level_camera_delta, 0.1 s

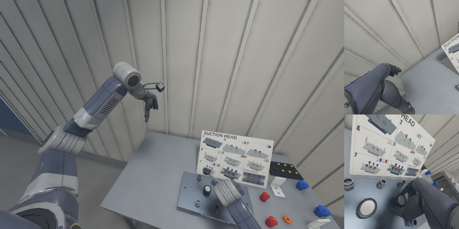R 268 649 272, -1 100 0, 79 1 61, 18, tips 16 24 124, 15 70 125, 6 44 64, -10 42 56, -22 41 51. L -102 300 484, 0 100 0, -25 0 -97, 96, tips 15 12 123, 21 -106 124, 4 -106 125, -13 -107 122, -28 -104 102. Base. Camera 767, 0 54 84, 100 0 0

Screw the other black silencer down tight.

R500499500500530499485t501520495i502482495m500500500r500500500l501500501 L500500500 B500500500
